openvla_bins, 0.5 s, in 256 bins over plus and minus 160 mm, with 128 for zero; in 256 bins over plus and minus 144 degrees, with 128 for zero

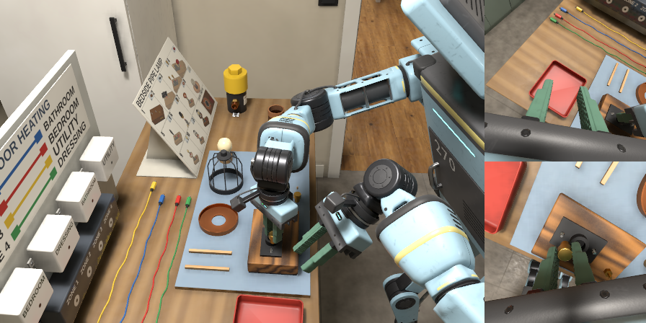R 72 168 1068, 4 78 63, -59 -49 64, 19. L 117 178 854, -66 67 34, -24 -61 75, 35. Base. Camera 927, -4 -77 -64

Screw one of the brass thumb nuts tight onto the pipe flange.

126 137 127 129 128 128 22 128 128 128 128 128 128 81 128 128 128
